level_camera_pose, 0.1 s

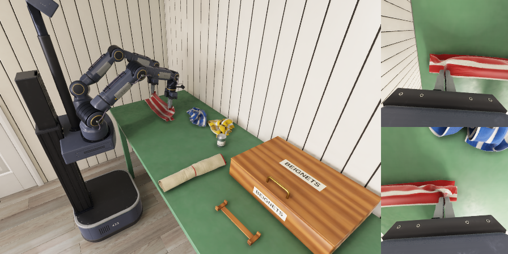R -156 692 1342, -15 99 -9, 53 0 -85, 3. L -322 693 1609, -14 99 -9, 53 0 -85, 3. Base. Camera 794, 0 55 84, 100 1 0
R461673585485599491553500415003 L419673652486599491553500415003 B500500500

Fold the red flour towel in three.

R461675585487599492553500415003 L419675652487599492553500415003
